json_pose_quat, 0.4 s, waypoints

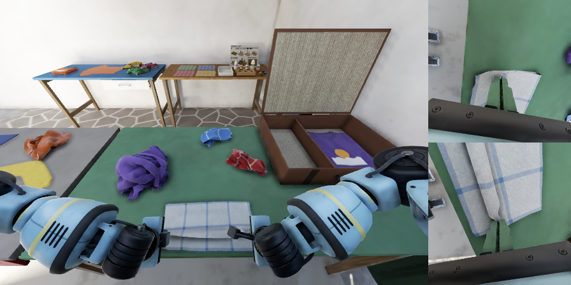R 329 -132 825, 39 1 -92, 92 1 39, 2. L 326 171 826, 40 -1 -92, 92 2 40, 2. Base. Head 0 41. Camera 169 0 1377, 75 0 -66, 0 -100 0
{"right": {"position": [0.329, -0.132, 0.825], "rotation": [0.141, 0.690, 0.695, 0.144], "gripper": 0.002}, "left": {"position": [0.326, 0.171, 0.826], "rotation": [0.148, 0.687, 0.698, 0.138], "gripper": 0.002}, "base": [0.000, 0.000, 0.000], "head": [-0.001, 0.722]}

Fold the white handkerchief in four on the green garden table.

{"right": {"position": [0.323, -0.132, 0.822], "rotation": [0.149, 0.690, 0.692, 0.151], "gripper": 0.006}, "left": {"position": [0.322, 0.171, 0.822], "rotation": [0.155, 0.685, 0.697, 0.145], "gripper": 0.005}, "head": [-0.001, 0.724]}
